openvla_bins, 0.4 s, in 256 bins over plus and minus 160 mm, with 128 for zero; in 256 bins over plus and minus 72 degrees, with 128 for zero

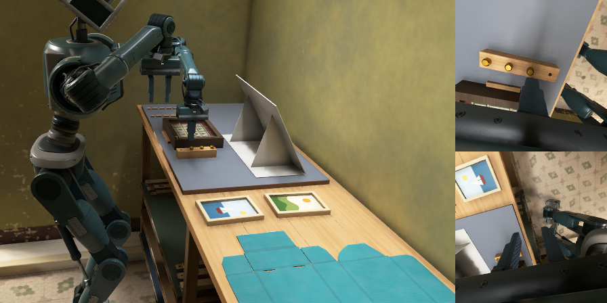R -202 -159 1389, -9 92 39, -96 3 -29, 35. L -137 -55 1753, -9 92 38, -95 4 -32, 0. Base. Camera 1590, 8 -92 -38

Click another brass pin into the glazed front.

128 128 128 128 128 128 80 131 130 125 128 128 128 0 128 128 128
